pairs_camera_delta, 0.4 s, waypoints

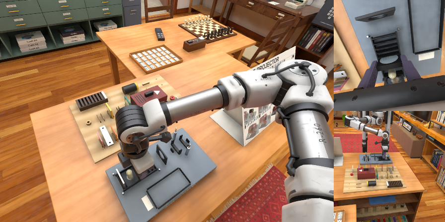R -91 175 518, -8 66 75, 58 64 -50, 51. Base. Camera 578, 9 -66 -75

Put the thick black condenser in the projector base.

position x=+1 y=+0 z=+1 rotation rx=-0.4 ry=+0.2 rz=-0.2 grip=+11
